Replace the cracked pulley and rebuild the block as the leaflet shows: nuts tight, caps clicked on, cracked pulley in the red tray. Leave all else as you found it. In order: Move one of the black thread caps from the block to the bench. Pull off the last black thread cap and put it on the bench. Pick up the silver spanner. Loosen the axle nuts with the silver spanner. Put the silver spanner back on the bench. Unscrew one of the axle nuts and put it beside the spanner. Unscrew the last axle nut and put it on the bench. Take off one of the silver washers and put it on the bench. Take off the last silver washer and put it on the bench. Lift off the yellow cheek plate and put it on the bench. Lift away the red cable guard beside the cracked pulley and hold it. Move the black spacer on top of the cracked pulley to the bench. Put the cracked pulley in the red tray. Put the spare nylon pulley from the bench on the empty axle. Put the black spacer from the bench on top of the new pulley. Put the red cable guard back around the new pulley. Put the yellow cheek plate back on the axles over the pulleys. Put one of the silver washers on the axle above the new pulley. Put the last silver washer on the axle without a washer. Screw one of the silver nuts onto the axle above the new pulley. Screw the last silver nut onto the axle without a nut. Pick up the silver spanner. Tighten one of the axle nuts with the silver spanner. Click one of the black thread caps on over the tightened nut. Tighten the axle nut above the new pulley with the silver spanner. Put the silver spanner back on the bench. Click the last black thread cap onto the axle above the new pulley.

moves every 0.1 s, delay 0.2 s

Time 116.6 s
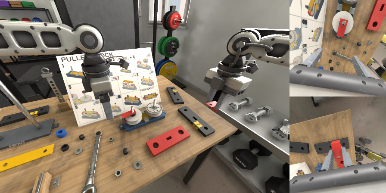C536 R565567329500600500542500409025e613519275 L469564322500600499542499409091e405506290 E500536

L547500523
L547501523
L546503523
L543510522
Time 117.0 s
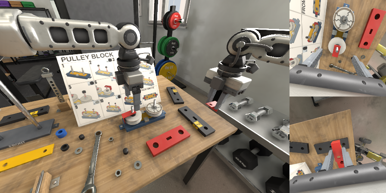C536 R565567329500600500542500409025e613519275 L490563332500600499542499409091e427506299 E500536

L537519520e543515505
L521530512e524516504
L506538505e505517504
L499535502
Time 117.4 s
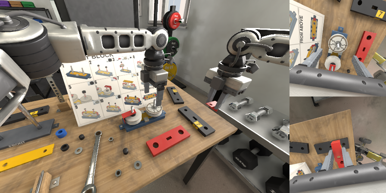C536 R565567329500600500542500409025e613519275 L510569341500600499542499409091e450513303 E500536

L499528501
L499520501
L499514500
hold
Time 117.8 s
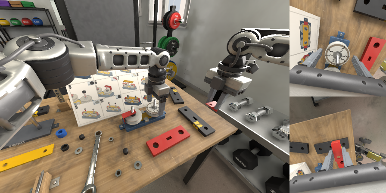C536 R565567329500600500542500409025e613519275 L511582342500600499542499409091e450518305 E500536

L500502500501500500500
hold
L499500500500500500460
L500499500500500500460
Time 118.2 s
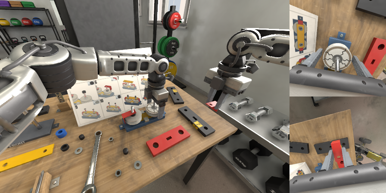C536 R565567329500600500542500409025e613519275 L511586342500600500542500409091e450520305 E500536

L500499500500500500460
L500499500500500500490
L500499500500500500490
L500500500500500500490
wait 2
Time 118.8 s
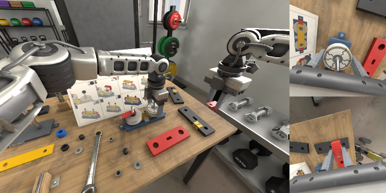C536 R565567329500600500542500409025e613519275 L511586342500600500542500409076e450520305 E500536

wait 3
L500488500
L500475500
L500465500e500481495
L500462500
L500468500
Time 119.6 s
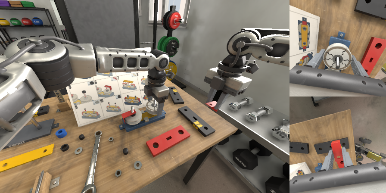C536 R565567329500600500542500409025e613519275 L511581342500600500542500409076e450518305 E500536

L498479499
L489489495500499500500
L477496490500497500500
L464499484500496500500e458490496
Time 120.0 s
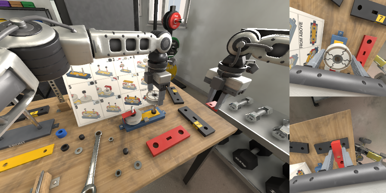C536 R565567329500600500542500409025e613519275 L510568342500600500542500409076e450511303 E500536

L455500479499495500500e449489491
L450500477499494500500e446492487
L449500477499494500500e446495483
L448499477500494500500e449496480
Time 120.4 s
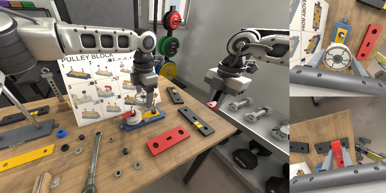C536 R565567329500600500542500409025e613519275 L493567334500600500548500412076e427507299 E500536

L448499476499494501500e450499476
L449500476499494501500e452502473
L449500476499494500500e453505469
L448500477500494500500e455507465
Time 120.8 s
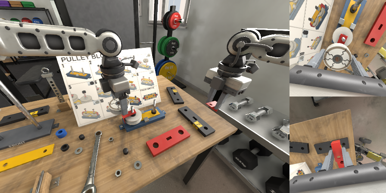C536 R565567329500600500542500409025e613519275 L471567324500600500556500417076e404506289 E500536

L448500477500494501500e458510462
L449500477499494501500e461514460
L449499477499494500500e464517457
L448499477499494500500e467521454
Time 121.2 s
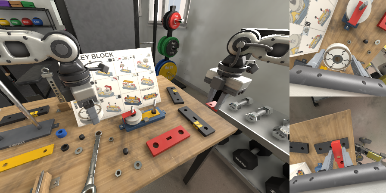C536 R565567329500600500542500409025e613519275 L448567314500600501563500423076e385511273 E500536

L448500476499494501500e471525452
L448500477500494501500e477528452
L448500477500494501500
L448500477499494501500
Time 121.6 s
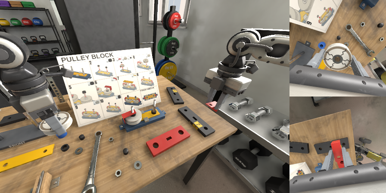C536 R565567329500600500542500409025e613519275 L429567305501600500569500428076e375519257 E500536

L448500477499494501500
L447499477500494501500
L447499477500494500500e501532463
L447500479499494500500e503526469
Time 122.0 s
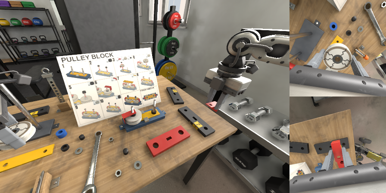C536 R565567329500600500542500409025e613519275 L404567294500600500576500435076e369536232 E500536

L446500482499494501500e504513473
L444499486499494501500e503501478
L443499490499494501500e502497485
L443500496500494501500e500491495
